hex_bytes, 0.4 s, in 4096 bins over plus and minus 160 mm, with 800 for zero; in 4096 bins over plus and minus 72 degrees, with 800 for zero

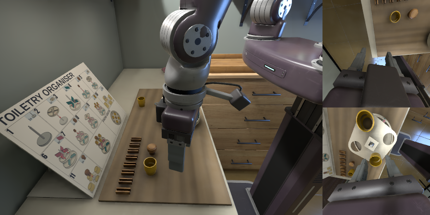R 93 227 563, 0 100 0, 92 0 40, 51. L 36 257 238, 1 100 0, 34 0 94, 59. Base. Camera 449, -1 52 85, 100 2 0

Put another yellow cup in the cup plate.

B9C94B7448077FE8F773EB4E9D5AA78098067E35F2800800800
